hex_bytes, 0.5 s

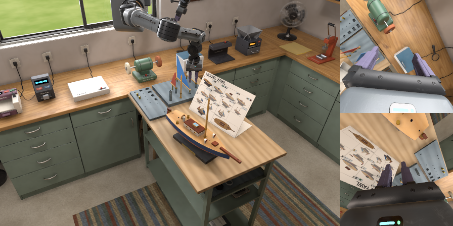R 146 900 1517, 0 100 0, -100 0 -2, 28. L 55 779 2224, -34 94 7, 28 3 96, 94. Base. Camera 1237, 0 61 79, 100 0 0

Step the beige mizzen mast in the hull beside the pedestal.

2699269D57FF8018C6B40800800800800800800000800800800
